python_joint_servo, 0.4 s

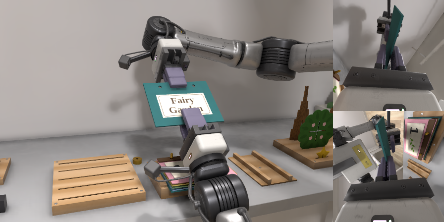R joints 75 29 -68 76 -50 105 3, 515 -112 218, -66 48 -57, 46 -34 -82, 2. L joints 4 -1 -38 109 11 12 80, 453 -68 164, 66 -48 57, -46 34 82, 16. Torso joints 361. Base. Camera 181 430 343, 53 -80 -28, -83 -56 4
right.servo_j([1.313, 0.507, -1.181, 1.324, -0.872, 1.841, 0.049])
right.gripper.move(0.002)
left.servo_j([0.075, -0.015, -0.657, 1.899, 0.194, 0.213, 1.395])
left.gripper.move(0.016)
torso.move(0.361)
base.move(0.000, 0.000, 0.000)

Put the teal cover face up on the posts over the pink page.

right.gripper.move(0.000)
left.gripper.move(0.000)
